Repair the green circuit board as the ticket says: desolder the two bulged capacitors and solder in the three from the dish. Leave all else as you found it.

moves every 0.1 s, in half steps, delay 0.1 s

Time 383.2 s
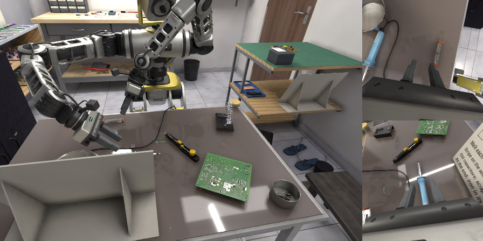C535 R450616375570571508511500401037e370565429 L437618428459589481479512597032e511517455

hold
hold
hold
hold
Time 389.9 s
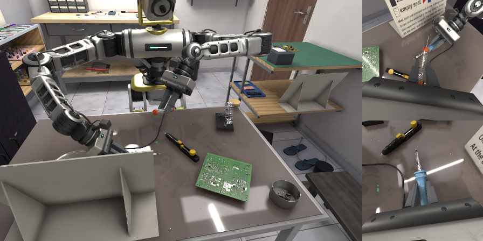C535 R454633378570571508511500401019e373573427 L484596395457573447423501564018e573553453

L509454429479480521500
L512452433478482523500
L514450436478484523500
L515448439478486523500
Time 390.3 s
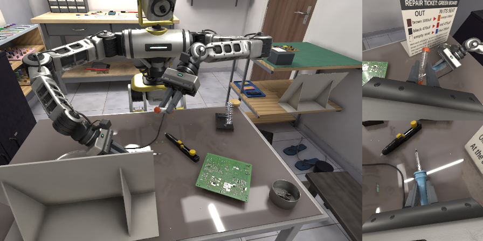C535 R454633378570571508511500401019e373573427 L486585379455556430414496552018e573556453

L515446439476488524500
L517442440476488524500
L519440445476492524500
L517436449476496524500
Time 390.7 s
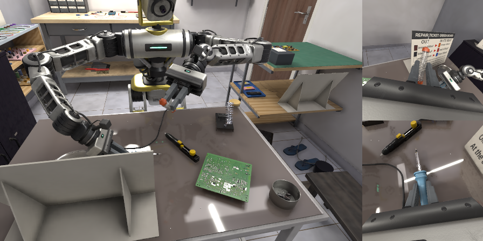C535 R454633378570571508511500401019e373573427 L490573366454534418411488545018e574560452

L518434451474498523500
L516434457472502522500
L513438462473510520500
L506444468474518517500
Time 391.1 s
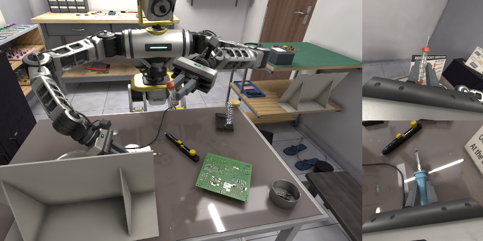C535 R454633378570571508511500401019e373573427 L493558355449509414415482549018e573566451

L495464478481526509500
L488484488487530499500
L487504494495528491500
L490524498503526484500
